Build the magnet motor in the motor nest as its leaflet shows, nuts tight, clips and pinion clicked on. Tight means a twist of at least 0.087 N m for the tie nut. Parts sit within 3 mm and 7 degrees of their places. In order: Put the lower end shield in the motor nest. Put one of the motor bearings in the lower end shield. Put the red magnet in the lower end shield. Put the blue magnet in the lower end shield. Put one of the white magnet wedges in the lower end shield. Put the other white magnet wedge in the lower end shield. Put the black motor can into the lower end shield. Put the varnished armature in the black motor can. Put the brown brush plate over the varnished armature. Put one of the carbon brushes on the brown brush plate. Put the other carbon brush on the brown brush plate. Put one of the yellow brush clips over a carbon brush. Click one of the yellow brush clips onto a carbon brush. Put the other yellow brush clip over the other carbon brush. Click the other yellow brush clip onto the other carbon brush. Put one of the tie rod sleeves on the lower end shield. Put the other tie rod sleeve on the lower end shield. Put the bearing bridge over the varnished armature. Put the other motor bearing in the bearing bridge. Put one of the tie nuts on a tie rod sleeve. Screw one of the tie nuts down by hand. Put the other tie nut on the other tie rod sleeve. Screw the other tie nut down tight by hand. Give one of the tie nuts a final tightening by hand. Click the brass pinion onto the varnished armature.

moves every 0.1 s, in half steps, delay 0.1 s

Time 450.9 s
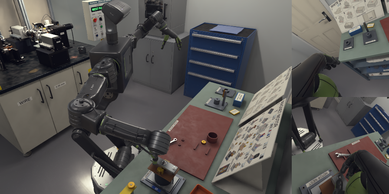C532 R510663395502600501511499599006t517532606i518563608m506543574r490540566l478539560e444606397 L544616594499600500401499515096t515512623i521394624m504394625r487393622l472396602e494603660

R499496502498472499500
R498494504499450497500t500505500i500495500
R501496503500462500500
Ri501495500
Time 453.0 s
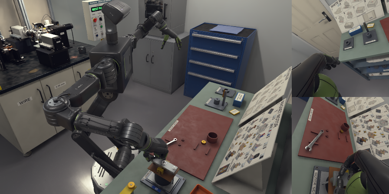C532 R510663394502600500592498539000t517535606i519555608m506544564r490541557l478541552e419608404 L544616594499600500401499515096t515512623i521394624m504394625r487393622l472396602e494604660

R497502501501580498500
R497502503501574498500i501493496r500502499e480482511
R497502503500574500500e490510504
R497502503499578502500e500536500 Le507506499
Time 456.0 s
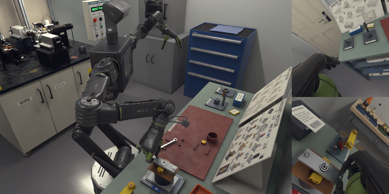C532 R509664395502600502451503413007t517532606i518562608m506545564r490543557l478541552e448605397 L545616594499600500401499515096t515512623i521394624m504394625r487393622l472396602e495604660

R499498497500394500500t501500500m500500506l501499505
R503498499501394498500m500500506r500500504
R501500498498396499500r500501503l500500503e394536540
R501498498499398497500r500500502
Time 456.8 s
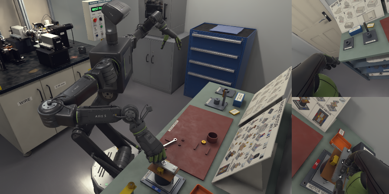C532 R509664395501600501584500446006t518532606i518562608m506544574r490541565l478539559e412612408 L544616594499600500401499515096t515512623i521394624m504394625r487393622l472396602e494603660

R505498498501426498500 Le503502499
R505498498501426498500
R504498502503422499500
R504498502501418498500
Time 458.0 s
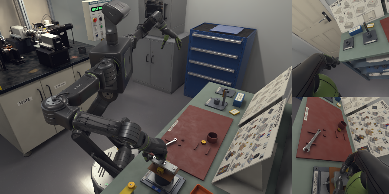C532 R510663394502600501591498541006t518532606i518562608m506544574r490540566l478539559e419608404 L544616594499600500401499515096t515512623i521394624m504394625r487393622l472396602e495604660

hold
Ri501495500
Rt500497500i501495500
Ri501495500
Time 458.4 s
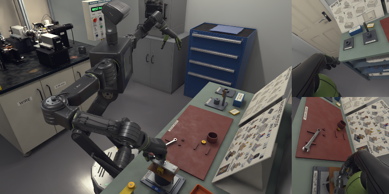C532 R510663394502600500591498541000t518536606i518557608m506544574r490540566l478539559e418608404 L544616594499600500401499515096t515512623i521394624m504394625r487393622l472396602e495604660

Rt500499500i500498499
Rt500504498i500497497m500500498r500500498l501500499
Rt501507497i501495496m500500497r500500497l501500497
Rm500500497
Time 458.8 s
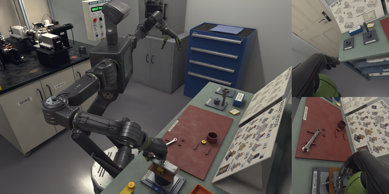C532 R510663394502600500591498541000t518535606i519555608m506544573r490540565l479539559e418608404 L544616594499600500401499515096t515512623i521394624m504394625r487393622l472396602e495604660

Rt500506497i501493496m500500497r500500497l501500497
R498498499500524500500t500506497m500500497r500500497
R498498499500558500500m500500497l500500498
R496498498500576500500m500500497r500500497l500500498
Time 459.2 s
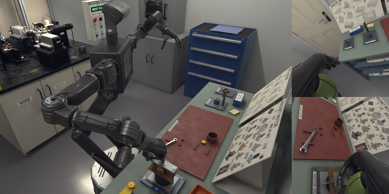C532 R510663394502600500596498529000t517535606i519556608m506544569r490540561l479539555e417608405 L544616594499600500401499515096t515512623i521394624m504394625r487393622l472396602e495604660

R496498500500576500500
R496500500500572500500m500500497r500501497l500501498
R496500500500572500500e490506504
R496500500500576500500m500500497l500501498
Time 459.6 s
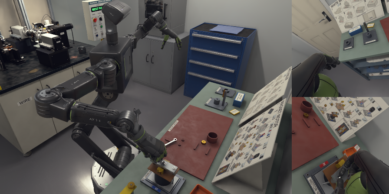C532 R510663394501600500597499475000t517535606i519556608m507544566r491540558l479540553e412602408 L544616594499600500401499515096t515512623i521394624m504394625r487393622l472396602e495604660

R497498501500580500500m500501498r499501499e513518490
R497498501500588500500
R497498503500598500500e555516471 Le504504500
R497498503500604500500r500501499l500501499
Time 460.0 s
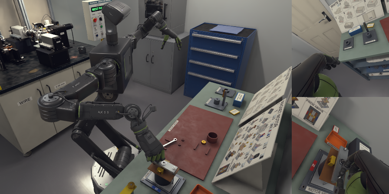C532 R509663394502600501564500423000t517535606i519556608m507545563r490541557l478541552e415606406 L544616594499600500401499515096t515512623i521394624m504394625r487393622l472396602e495604660

R497498503500606500500
R496500505499606502500
R498500504499608502500
R500500504499606502500
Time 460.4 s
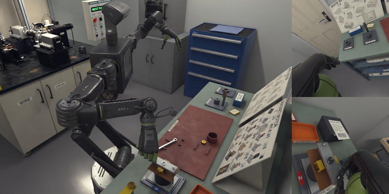C532 R508664394503600501492502400000t516535606i519555608m507545563r490542556l478542551e433607399 L544616594499600500401499515096t515512623i521394624m504394625r487393622l472396602e495604660

R503500503501606503500e597494491
R503500503503598503500
R503500503501582503500t504507497i501494497m500500499r500501500
R503500503499570502500
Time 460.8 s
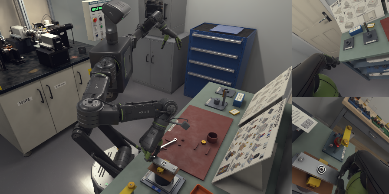C532 R508664395503600501427503432000t515535606i519555607m507545563r490542556l478542551e452606397 L544616594499600500401499515096t515512623i521394624m504394625r487393622l472396602e494603660

R502498501500558500500
R503498499502532501500
R501498498502510501500
hold
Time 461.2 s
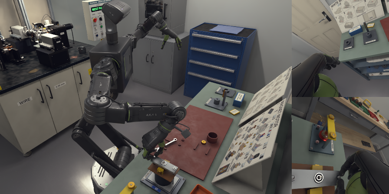C532 R508664396502600501409502459000t515535606i519555608m507545562r490543556l478542551e459603397 L544616594499600500401499515096t515512623i521394624m504394625r487393622l472396602e494603660

hold
Rt503504498i501496498
R503500499t500501500i500499500
Rt500498500i500502500
R503500499503494499500t500495502i499504500
R501500498502460501500t500495500i499505500
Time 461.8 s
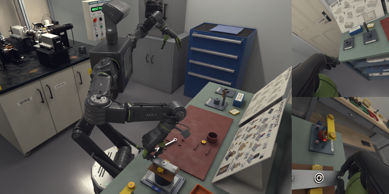C532 R508664396502600501409502459001t515534606i519555608m507545562r490543556l478542551e459603397 L544616594499600500401499515096t515512623i521394624m504394625r487393622l472396602e494603660

R498498499500424500500t500498500
R497496501500406500500t501501499i500503500m500499504r500499502l500498502
R496496500500402500500i500502500m500499505r500500503l501498502
R496498498498402499500t502501500m500500506r500499503l501498505
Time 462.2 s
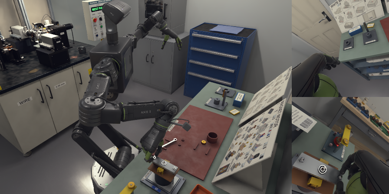C532 R509664395502600502437503423007t515531607i518560608m507544563r490542557l478541551e452604397 L545616594499600500401499515096t515512623i521394624m504394625r487393622l472396602e494603660

R499498497498404499500m500500506r500497504e410532514
R501498498500404500500m500500506r500497504
R501498498500404500500r500498503l500500502e401540530
R501498498500404500500r500500502l500500502
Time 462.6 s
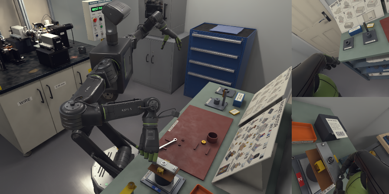C532 R509664395501600501504501400006t517532607i518562608m507544571r490539562l479539556e433610399 L544616594499600500401499516096t515512623i521394624m504394625r487393622l472396602e495605660

R502500501501402498500m500500502r500500502
R500500500501404498500l500500502e425524540
R503498499501412498500r500500502
R503496497501444498500r500501501l500500502
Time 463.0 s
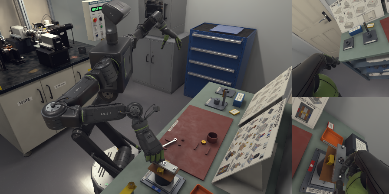C532 R509664394501600501569500428006t517532607i518562608m507544574r490539564l479539558e415616407 L544616594499600500401499515096t515512623i521394624m504394625r487393622l472396602e494604660

R503498499501478498500r500501501
hold
R500500500
hold
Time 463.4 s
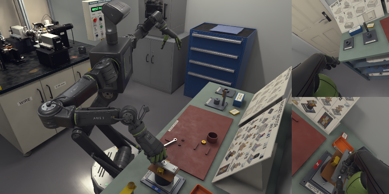C532 R509663394502600500585499448006t517532607i518562608m507544574r490540566l478539560e411616409 L544616594499600500401499515096t515512623i521394624m504394625r487393622l472396602e495604660

R500498500500498500500
R502500501500486500500
R504502502500474500500
R504500502500478500500
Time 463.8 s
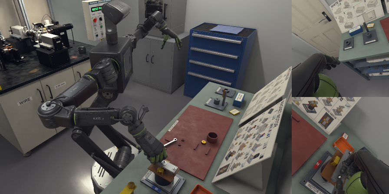C532 R509663394502600500587499451006t517532607i518562608m507544574r490540566l478539560e411616409 L544616594499600500401499515096t515512623i521394624m504394625r487393622l472396602e495604660

hold
hold
Rt500505500i500495500
hold
